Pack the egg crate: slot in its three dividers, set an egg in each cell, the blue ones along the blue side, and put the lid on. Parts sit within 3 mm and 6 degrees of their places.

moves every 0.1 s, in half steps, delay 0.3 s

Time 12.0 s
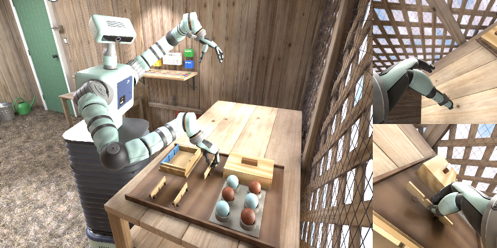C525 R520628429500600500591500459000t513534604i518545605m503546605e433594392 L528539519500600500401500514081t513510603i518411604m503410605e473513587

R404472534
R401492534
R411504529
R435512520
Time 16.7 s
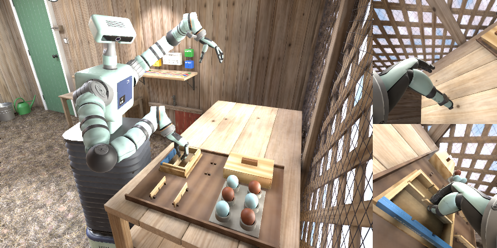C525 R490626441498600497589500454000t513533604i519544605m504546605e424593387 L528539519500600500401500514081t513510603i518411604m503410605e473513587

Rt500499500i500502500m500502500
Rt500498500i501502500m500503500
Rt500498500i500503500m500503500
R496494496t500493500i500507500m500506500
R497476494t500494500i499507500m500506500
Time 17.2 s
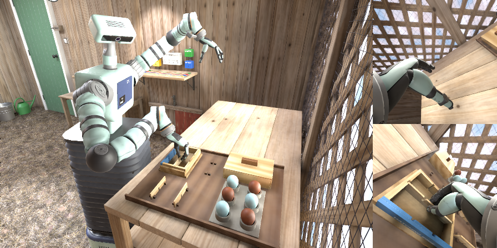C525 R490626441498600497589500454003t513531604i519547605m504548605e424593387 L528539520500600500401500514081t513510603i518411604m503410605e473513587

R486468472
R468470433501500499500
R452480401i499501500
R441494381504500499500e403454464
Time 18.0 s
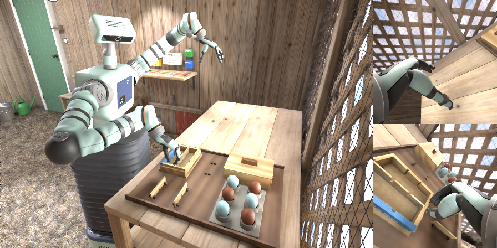C525 R480618420499600498590500456018t513525604i518555605m504555605e404577377 L527539519500600500401500514081t513510603i518411604m503410605e473513587

R455514424504496499500e465492504
R468522453503498500500e500498500
R482520479e530490493
R492512494e542482489
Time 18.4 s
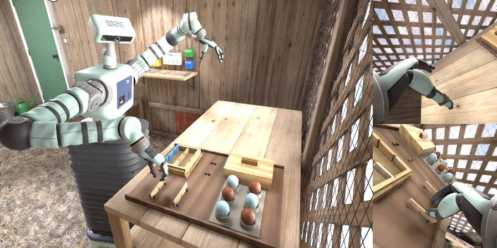C525 R469619398500600500591500458018t513525604i518555605m504555605e377565377 L528539520500600500401500514081t513510603i518411604m503410605e473513587

hold
hold
hold
hold
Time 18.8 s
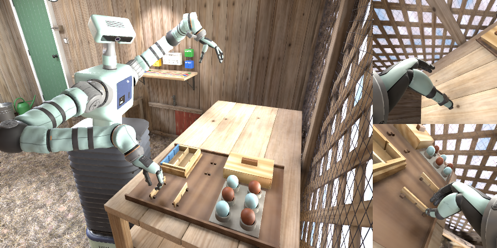C525 R467622393500600500591500458018t513525604i518555605m504555605e370568378 L528539519500600500401500514081t513510603i518411604m503410605e473514587

hold
hold
R494502503
hold
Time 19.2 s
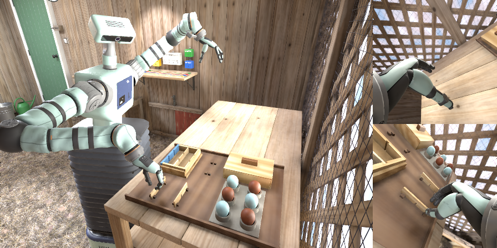C525 R467622394500600500591500458018t513525604i518555605m504555605e370568378 L528539519500600500401500514081t513510603i518411604m503410605e473514587

hold
R493500499
R493502499t500503500i500497500m500497500
R493516499t500505500i500495500m500495500
R493530499501498499500t500505500i500495500m500495500
R493530499t500505500i500494500m500494500
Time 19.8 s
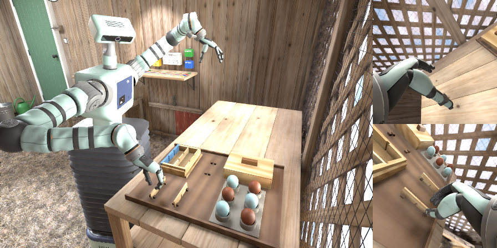C525 R467622394500600500591500458018t513525604i518555605m504555605e371568378 L528539519500600500401500514081t513510603i518411604m503410605e473514587

R493524499t500504500i500494500m500494500
R493516499t500504500i500494500m500494500
R494508497t500505500i500494500m500494500
Rt500503499i500497499m500499499
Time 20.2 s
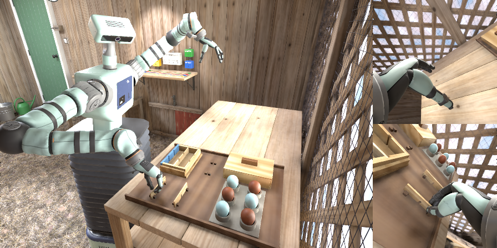C525 R467627394500600500591500459006t513530605i518548606m504548606e371569378 L528539519500600500401500514081t513510603i518411604m503410605e473514587

R492502497t501509496i499494497m500498498
Rt502515493i499491495m500496496
Rt502517492
Rt502518494i499489495m500494498
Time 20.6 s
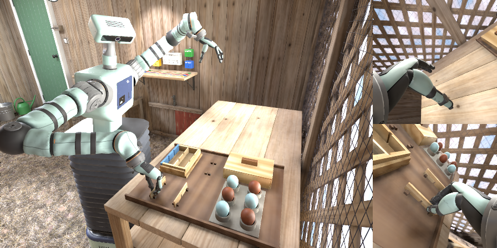C525 R467628394500600500591500459001t513531605i518544606m504545606e372570378 L528539520500600500401500514081t513510603i518411604m503410605e473514587

Rt501516494
R493498499
R494484500
R496466504503494500500
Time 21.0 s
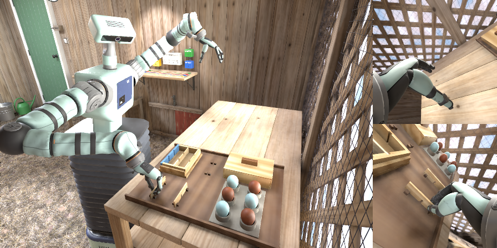C525 R467628394500600500591500459000t513533604i517545606m503545605e371570378 L528539519500600500401500514081t513510603i518411604m503410605e473514587

R503448517503476500500
R514440534501458499500
R521452550501446499500
R527470558503438500500
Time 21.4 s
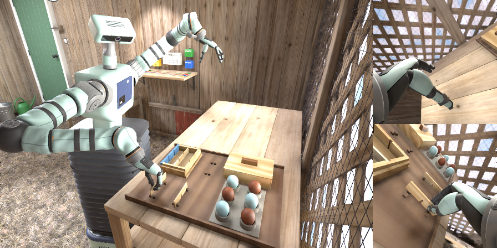C525 R468623395500600500593500462000t512533604i516545606m503545606e371568378 L528539519500600500401500514081t513510603i518411604m503410605e473514587

R528482562503434500500e596434486
R518500552503438503500e589468488
R515510544501442504500e589502490 Le513524510
R530498552501438499500e603526493
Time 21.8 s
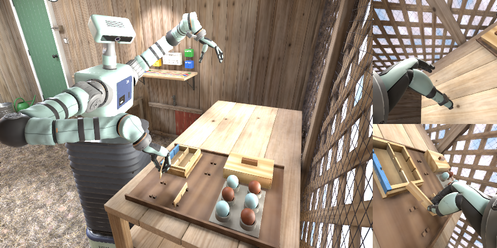C525 R474614406500600500600500503000t512533604i516545606m503545606e376563377 L527539519500600500401500514081t513510603i518411604m503410605e473514587

R531498557501436499500e609564499 Le511522509
R534498559503436497500
R534498562501434499500
R532506564501438499500
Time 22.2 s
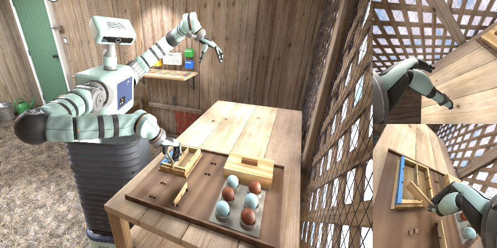C525 R483614419499600500588501547000t512533604i516545606m503545606e390560375 L527540519500600500401500514081t513510603i518411604m503410605e473514587

R538502564501446499500
R538504561501454499500
R528508548501472499500
R515510530
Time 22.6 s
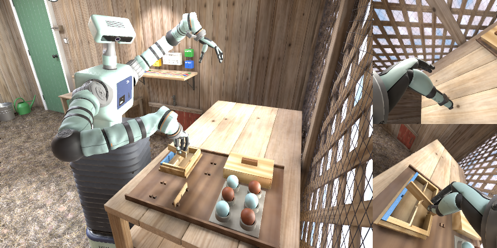C525 R490614432499600500561501580000t512533604i516545606m503545606e409575377 L527539519500600500401500514081t513510603i518411604m503410605e473513587

R504512510
R499512499
hold
R496506496501500499500
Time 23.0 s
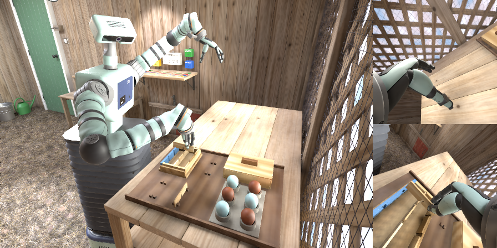C525 R498615444499600500541500591000t512533604i516545606m503545606e423582383 L528540520500600500401500514081t513510603i518411604m503410605e473513587

R496504496
hold
hold
hold
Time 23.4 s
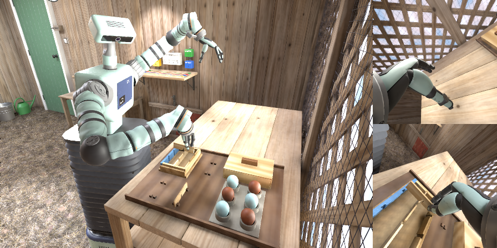C525 R498617444499600500541500591000t512533604i516545606m503545606e424583383 L527539519500600500401500514081t513510603i518411604m503410605e473513587

hold
hold
R496502493
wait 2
Rt501515494i500487494
hold
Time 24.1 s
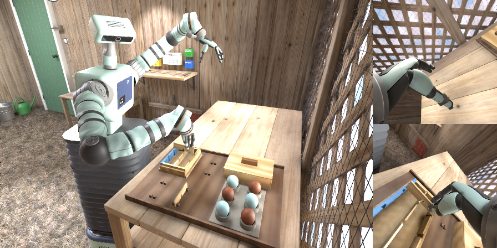C525 R498617444500600500541500591000t512533604i516545606m503545606e423583383 L528539519500600500401500514081t513510603i518411604m503410605e473513587

hold
R497508497503494503500
R499512499503490506500
R500512497501492504500
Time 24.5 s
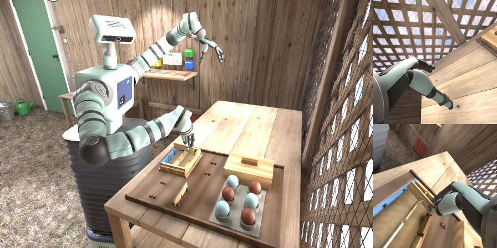C525 R497617444500600500541500591000t512533604i514545605m503544606e423583383 L528539519500600500401500514081t513510603i518411604m503410605e473513587

R499512496501498501500
R497512494
R497510494t500515494i503486494
R496510496499500496500
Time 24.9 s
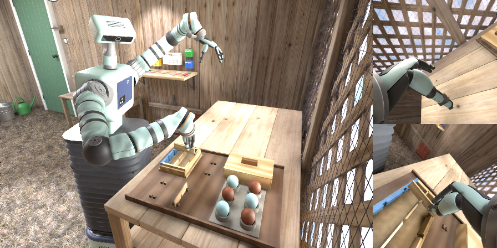C525 R498618444497600501536500593000t512533604i514545605m503544605e425584384 L528539519500600500401500514081t513510603i518411604m503410605e473513587

R494512497497500492500
R494512497497500492500i497490495
R494512497i496491496m500497498
hold
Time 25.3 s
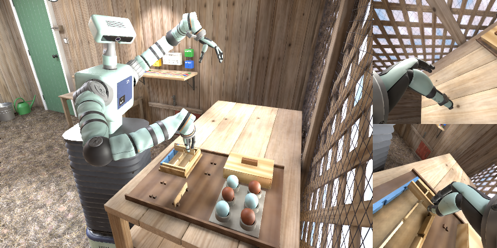C525 R498619444498600501536500593000t512533604i519544606m503543605e425585384 L527539520500600500401500514081t513510603i518411604m503410605e473513587

Rt501516494i499489496
hold
R496508496
hold
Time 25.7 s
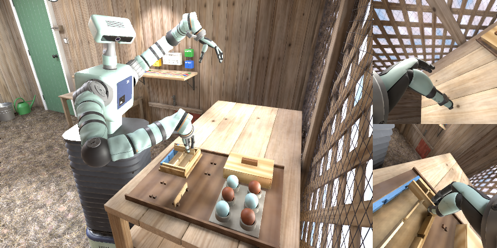C525 R498620444501600499536500593000t511532604i518544605m503543605e424585384 L527539520500600500401500514081t513510603i518411604m503410605e473513587

R496506496
R494502494
R494502494500494500500t503516494
R494500497501490499500
